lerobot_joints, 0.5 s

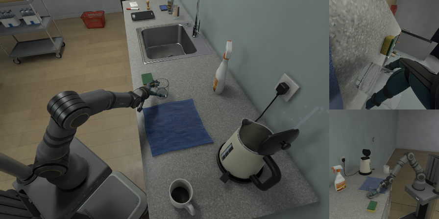R joints 38 31 36 113 -11 -26 -82, 628 -47 48, 74 -50 -45, 57 82 2, 81, tips 13 -10 103, 17 86 105, 3 89 105. Torso joints 520. Camera 131 -477 700, 48 39 -78, 60 -80 -4
{"j1.pos": 38.1, "j2.pos": 30.7, "j3.pos": 35.8, "j4.pos": 112.6, "j5.pos": -11.4, "j6.pos": -25.7, "j7.pos": -82.1, "grip.pos": 100, "thumb_x.pos": 12.9, "thumb_y.pos": -10.1, "thumb_z.pos": 103.4, "index_x.pos": 17.3, "index_y.pos": 86.0, "index_z.pos": 105.2, "middle_x.pos": 3.3, "middle_y.pos": 89.4, "middle_z.pos": 105.2, "t1.pos": 519.9}

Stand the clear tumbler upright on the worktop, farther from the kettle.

{"j1.pos": 39.8, "j2.pos": 15.0, "j3.pos": 39.8, "j4.pos": 123.0, "j5.pos": -7.7, "j6.pos": -23.7, "j7.pos": -76.2, "grip.pos": 100, "thumb_x.pos": 12.9, "thumb_y.pos": -10.4, "thumb_z.pos": 103.3, "index_x.pos": 17.4, "index_y.pos": 89.5, "index_z.pos": 103.8, "middle_x.pos": 3.2, "middle_y.pos": 89.5, "middle_z.pos": 105.1, "t1.pos": 519.9}
